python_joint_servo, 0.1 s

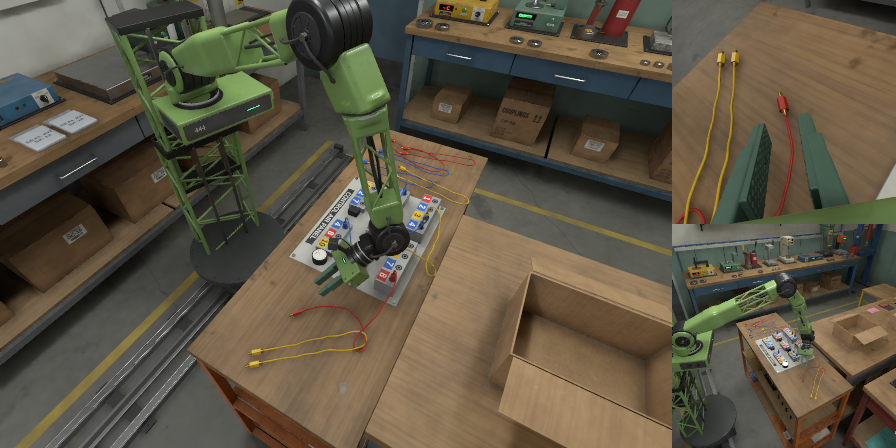R joints -5 64 97 -53 61 -17, 822 -104 80, -29 -73 -62, -92 39 -4, 26. Torso joints 816. Base. Camera 1244 -409 883, -51 45 -73, 66 75 0
arm.servo_j([-0.086, 1.124, 1.689, -0.921, 1.071, -0.288])
arm.gripper.move(0.026)
torso.move(0.816)
base.move(0.000, 0.000, 0.000)

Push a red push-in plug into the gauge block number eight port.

arm.servo_j([-0.081, 1.192, 1.649, -0.970, 1.139, -0.292])
